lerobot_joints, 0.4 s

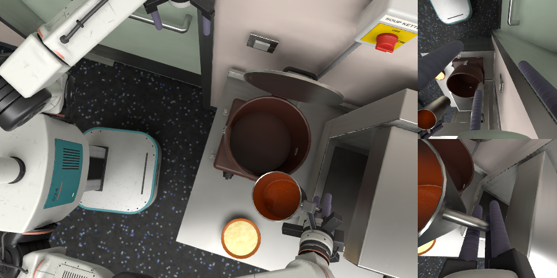R joints 116 6 72 28 -11 -83 67, 853 10 444, 33 64 -69, 25 65 72, 19. L joints 167 -18 -50 87 63 -121 -5, 456 418 524, 0 0 -100, 0 100 0, 116. Torso joints 785. Camera 552 52 1248, -1 10 -99, 99 11 1
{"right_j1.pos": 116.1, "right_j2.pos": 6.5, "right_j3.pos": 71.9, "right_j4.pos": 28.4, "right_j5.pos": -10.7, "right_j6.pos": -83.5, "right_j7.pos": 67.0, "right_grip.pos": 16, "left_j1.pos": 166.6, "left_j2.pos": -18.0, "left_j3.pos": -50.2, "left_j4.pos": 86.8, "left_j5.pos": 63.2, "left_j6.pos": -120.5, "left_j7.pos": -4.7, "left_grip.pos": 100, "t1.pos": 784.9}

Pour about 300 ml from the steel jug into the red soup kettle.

{"right_j1.pos": 115.4, "right_j2.pos": -3.1, "right_j3.pos": 69.7, "right_j4.pos": 21.1, "right_j5.pos": -18.0, "right_j6.pos": -70.7, "right_j7.pos": 56.6, "right_grip.pos": 0, "left_j1.pos": 166.7, "left_j2.pos": -18.0, "left_j3.pos": -50.2, "left_j4.pos": 86.8, "left_j5.pos": 63.3, "left_j6.pos": -120.7, "left_j7.pos": -4.7, "left_grip.pos": 100, "t1.pos": 783.9}
